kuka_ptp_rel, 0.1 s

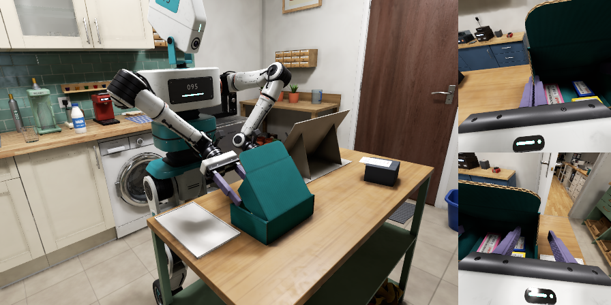R joints 101 16 -135 113 -164 73 130, 575 -75 124, 88 6 -47, 6 -100 -2, 74. L joints 101 9 -147 114 -164 85 149, 560 134 104, 92 9 -37, 11 -99 2, 2. Torso joints 400. Base. Camera 1118 -525 504, -77 55 -32, 59 80 -4

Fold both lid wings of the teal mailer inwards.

R: PTP_REL {A1 0.01, A2 0.01, A3 0.02, A4 -0.06, A5 0.02, A6 -0.06, A7 -0.03}
L: GRIP(0.0)
